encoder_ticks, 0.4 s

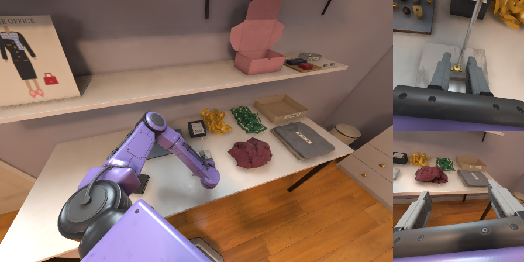R joints 2 10 -103 126 46 140 -120, 317 -460 1159, 84 53 -12, 53 -76 38, 94. L joints 87 34 47 110 -13 116 104, 503 267 881, 63 59 -50, 68 -73 0, 28. Torso joints 828. Head 34 45. Camera 118 46 1547, 59 40 -71, 56 -83 0
2075,2157,880,3486,2569,3637,687,94,3037,2432,2585,3297,1895,3373,3228,28,828,2434,2560

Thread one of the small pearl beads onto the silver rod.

2075,2157,880,3488,2569,3637,687,94,3067,2439,2536,3412,1872,3508,3267,28,828,2434,2560
